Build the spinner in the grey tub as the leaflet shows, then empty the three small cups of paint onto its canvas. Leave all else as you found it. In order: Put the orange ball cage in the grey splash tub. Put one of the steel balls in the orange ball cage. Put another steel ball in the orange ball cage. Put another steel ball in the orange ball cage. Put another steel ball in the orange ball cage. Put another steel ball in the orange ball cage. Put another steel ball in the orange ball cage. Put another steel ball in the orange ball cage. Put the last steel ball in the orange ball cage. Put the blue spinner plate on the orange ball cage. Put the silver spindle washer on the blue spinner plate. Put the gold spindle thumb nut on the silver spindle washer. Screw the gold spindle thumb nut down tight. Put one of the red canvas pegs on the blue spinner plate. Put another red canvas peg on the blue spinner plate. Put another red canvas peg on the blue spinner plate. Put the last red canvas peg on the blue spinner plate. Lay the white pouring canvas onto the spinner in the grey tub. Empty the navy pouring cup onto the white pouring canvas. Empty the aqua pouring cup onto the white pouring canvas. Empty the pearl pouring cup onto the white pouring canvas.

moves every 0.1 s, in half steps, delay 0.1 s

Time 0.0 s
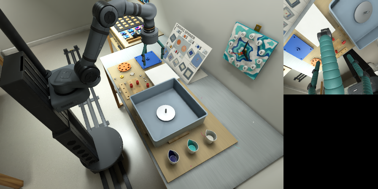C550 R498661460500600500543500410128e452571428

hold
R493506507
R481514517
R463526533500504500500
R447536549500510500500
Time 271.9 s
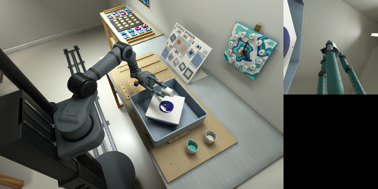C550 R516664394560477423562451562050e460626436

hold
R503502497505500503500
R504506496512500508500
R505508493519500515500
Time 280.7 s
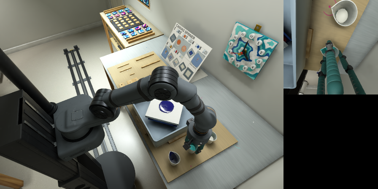C550 R548707332500600500600500493051e508590339

R497424505499500499500
R492422521493498495500
R484430539485496492500
R474450561477492489500
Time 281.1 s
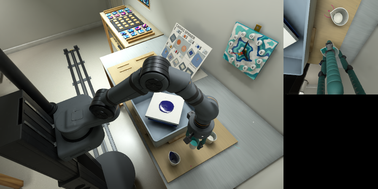C550 R547692333502600498600498494051e500580342

R466470579473492484500
R462480587468490483500
R462482587467490481500
R464484589467490481500
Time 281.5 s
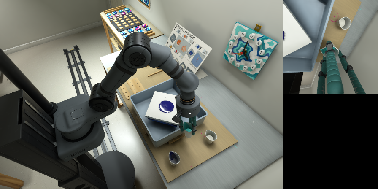C550 R540683348514597480599486501051e487572362

R464484589468490483500e435506614
R462484587467490481500e437512610
R461484586467490481500
R464486580469492480500
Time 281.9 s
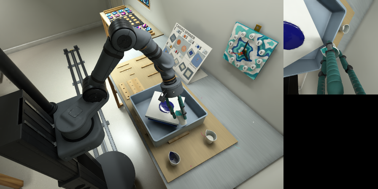C550 R532680367529587460596474513050e473572385

R467488572469494480500
R471490558469496480500
R475494544469498477500
R478496533472498477500
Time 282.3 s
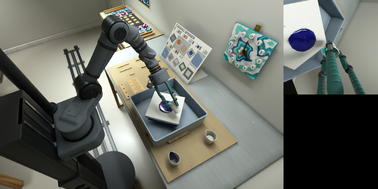C550 R525677382544570443590464525050e464577405

R480498526474500480500
R485498519478500485500
R488498513485500489500
hold
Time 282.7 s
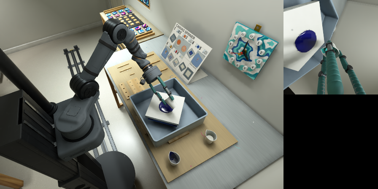C550 R521676388553550432584457533050e461587419

R499500501
hold
hold
R499500501496500498500
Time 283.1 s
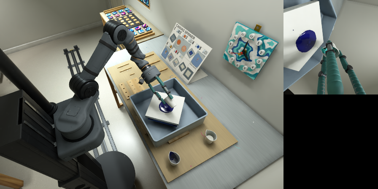C550 R520676389554547430583456534050e460589421

R499498501492500494500
R498498504488500489500
R497496505482500486500
R494496505480498486500
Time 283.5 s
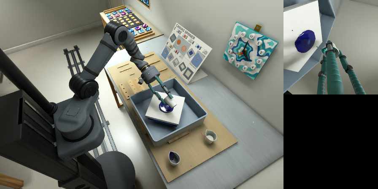C550 R520675389556541428581454537050e461592423

R495496507480498483500
R495496507480500483500
R495496507480500483500
R496496504482500486500
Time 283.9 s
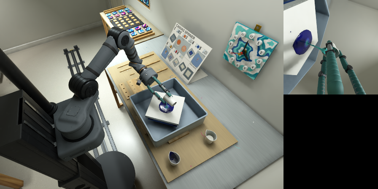C550 R519675390560523423575451544050e460603430

R497496503485500489500
R497494503488500492500
R497492503489500491500
R497488503489500491500
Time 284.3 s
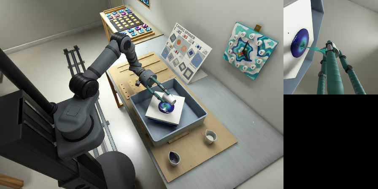C550 R518673391561509421571450550050e461612434

R498486504489500491500
R498486504488500492500
R498486504488500492500
R497486503489500491500
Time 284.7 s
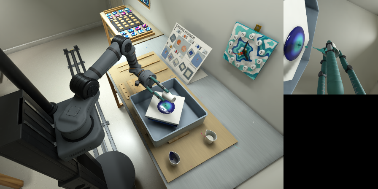C550 R517671392561498421568450554050e461616435

R497484503489500491500
R496484504488500492500
R496486504489500491500
R498488504489498491500
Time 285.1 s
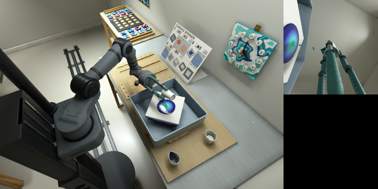C550 R517667393561488422565451558050e461620436

R499488501491500492500
R497490503492500494500
R499494501495500497500
R499498501497500497500
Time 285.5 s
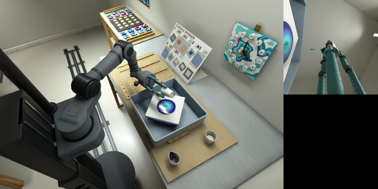C550 R516665394560479423562451561050e462624437

hold
R500500500
hold
hold
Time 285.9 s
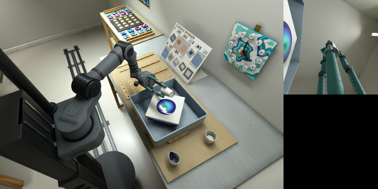C550 R516665394560478423561451562050e462625437

hold
hold
hold
hold
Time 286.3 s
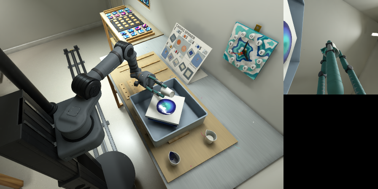C550 R516665394560478423561451562050e462625437

hold
hold
hold
hold
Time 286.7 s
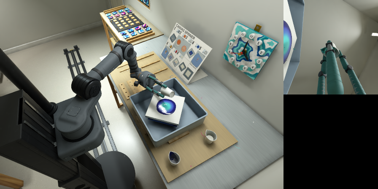C550 R516665394560478423561451562050e462625437

hold
hold
hold
hold
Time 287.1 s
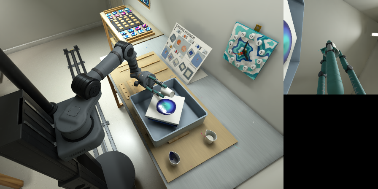C550 R516665394560478423561451562050e462625437

hold
hold
hold
hold
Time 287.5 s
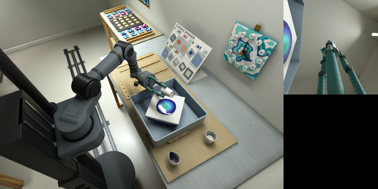C550 R516665394560478423561451562050e462625437

hold
hold
hold
hold
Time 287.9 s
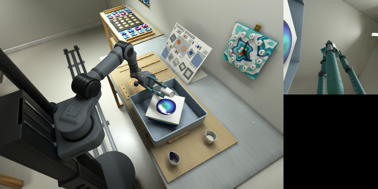C550 R516665394560478423561451562050e462625437

hold
hold
R503502497504500504500
R504504496511500509500
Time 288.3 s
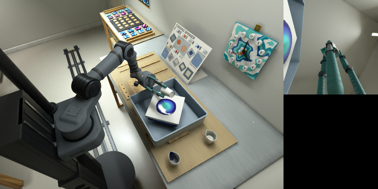C550 R516665394560478423561451562050e462625437

R505506493518500514500
R506510492524500518500
R506514492527500521500
R506514489528500523500
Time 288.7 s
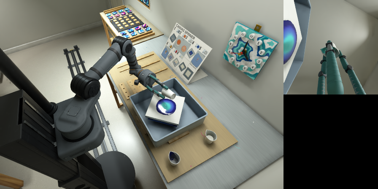C550 R517666392562493422566450556050e461616436

R509514489531500523500
R511512488531502523500
R511512485528502523500
R514514482528500523500e499436450
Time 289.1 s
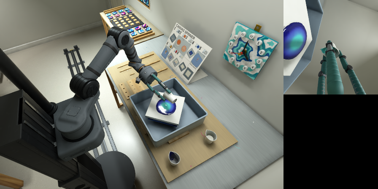C550 R519669390560520423574451545050e460600429

R514514482530500524500
R511512482530500524500
R515514481530500522500
R518516478530502522500
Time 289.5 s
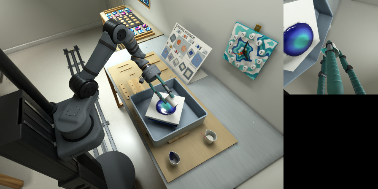C550 R522672386554547430583456535050e461586418

R519514467530502522500
R524514455531504520500
R529518439531506520500
R534520430531506520500
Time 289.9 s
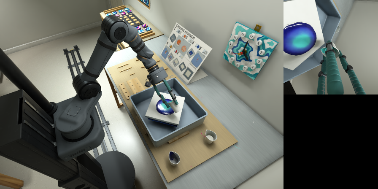C550 R526675379544569442590463524050e464577404

R534518424530508519500
R533516425530508519500
R534518427530508519500
R536518426530508519500
